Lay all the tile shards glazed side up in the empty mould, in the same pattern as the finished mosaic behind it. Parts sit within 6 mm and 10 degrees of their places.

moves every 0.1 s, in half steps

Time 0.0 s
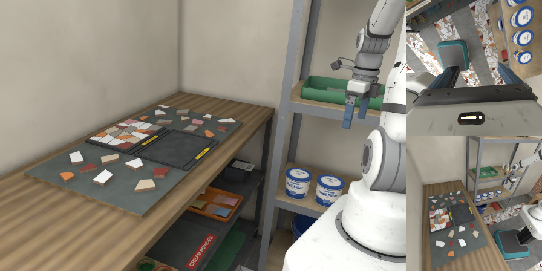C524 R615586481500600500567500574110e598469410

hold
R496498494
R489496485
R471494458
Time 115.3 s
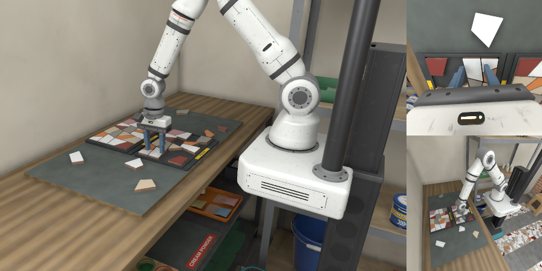C524 R462632516501600501408501539046e508493506

R447496437499556502516
R445502433499558502500
R454508442499550502500
R471508463497534500500
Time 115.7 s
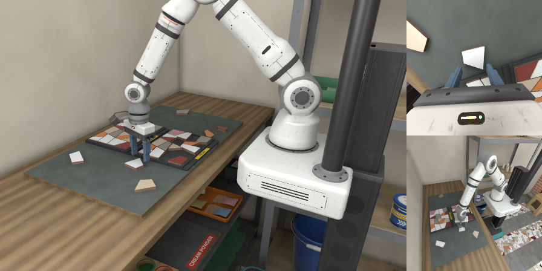C524 R451633503501600500429500571061e503496498

R485506481497518500500
R495504494500506500500
hold
hold
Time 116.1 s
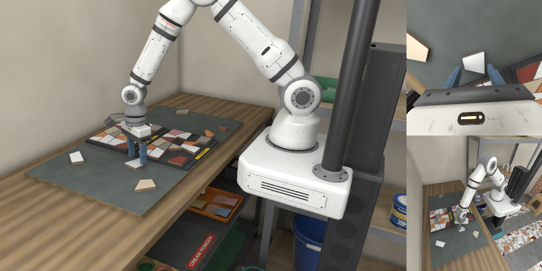C524 R450634501501600500433500574062e501498497

hold
hold
hold
R500506500
R502514501
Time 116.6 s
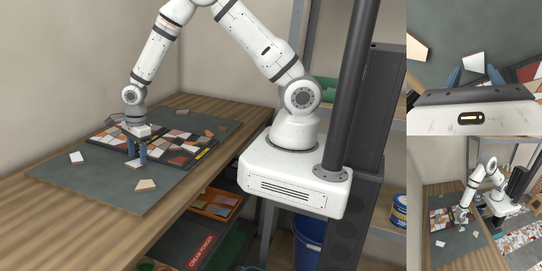C524 R450634501501600500432500574062e501498497

R500516500
R500514500
R501508498499500502500
R503504500499500502485
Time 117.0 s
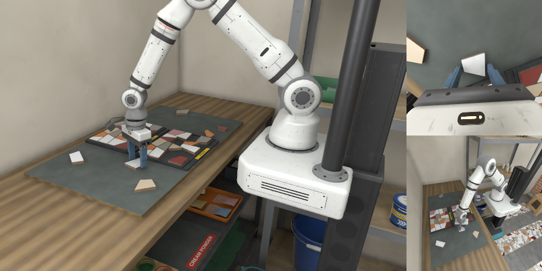C524 R450637501500600500432500574062e500500497

hold
hold
hold
hold
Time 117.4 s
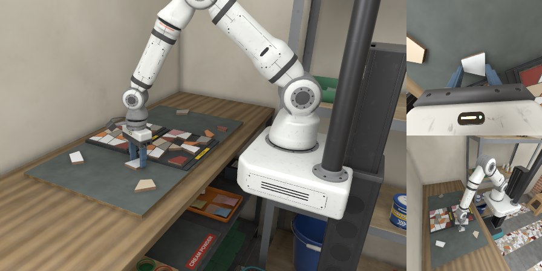C524 R450637501500600500433500574051e500499497

R500500500500500500492
R500498500
R500492500
R502484501500504500504
R512474504500518500500
